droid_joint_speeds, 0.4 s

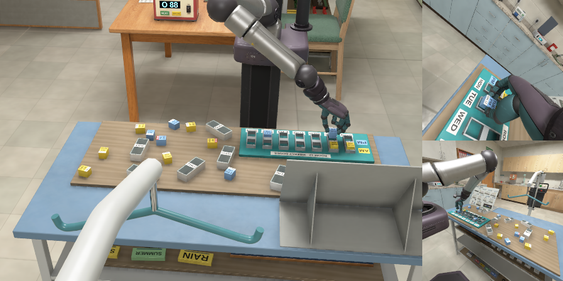R joints 23 70 59 107 -50 22 -40, 423 265 72, 0 1 -100, -3 100 1, 21, tips 15 29 124, 23 65 125, 6 65 125, -10 42 56, -22 42 51. Torso joints 722. Base. Camera 1992 24 1037, -83 -10 -55, -11 99 0

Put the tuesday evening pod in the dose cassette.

[-0.04, 0.07, -0.08, -0.03, -0.04, -0.06, -0.02, 0.93, 0.000, 0.000, 0.000, 0.000, 0.000, 0.000, 0.000, 0.000, 0.000, 0.000, 0.000, 0.000, 0.000, 0.000, 0.000, 0.000, 0.000, 0.000, 0.000]
